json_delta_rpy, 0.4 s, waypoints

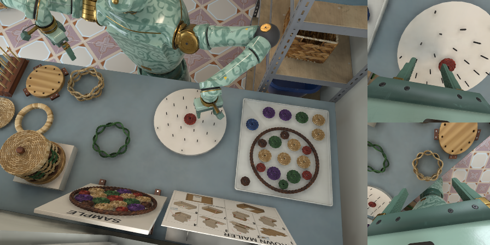R 397 -210 281, 1 0 -100, -33 -94 -1, 110. L 360 406 86, 1 0 -100, 60 -80 1, 62. Base. Camera 860 514 1140, -37 -16 -92, -38 93 -1

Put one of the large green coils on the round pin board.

{"right": {"position": {"x": 0.2, "y": 0.5, "z": 0.0}, "rotation": {"roll": -0.1, "pitch": 0.0, "yaw": 0.0}}, "left": {"position": {"x": -58.3, "y": 137.0, "z": -0.7}, "rotation": {"roll": 0.3, "pitch": 0.3, "yaw": 2.5}, "grip": 0.63}, "base": {"forward": 0.1, "left": 0.0, "turn_left": 0.0}}
